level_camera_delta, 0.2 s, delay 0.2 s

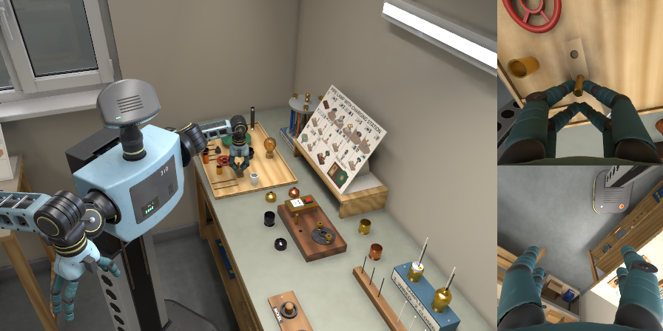R -344 751 565, 0 100 0, 51 0 86, 112, tips 19 -66 131, 19 66 131, -19 66 131, -19 -66 131. L -38 1112 1484, 0 100 0, 100 0 6, 6, tips 19 10 131, 19 -13 131, -19 -6 130, -19 5 130. Base. Camera 1175, 0 59 80, 100 0 0

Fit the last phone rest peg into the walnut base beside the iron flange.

R500500500500500500500 L503471495500500500494t500488494i500522489m500515492r500485492
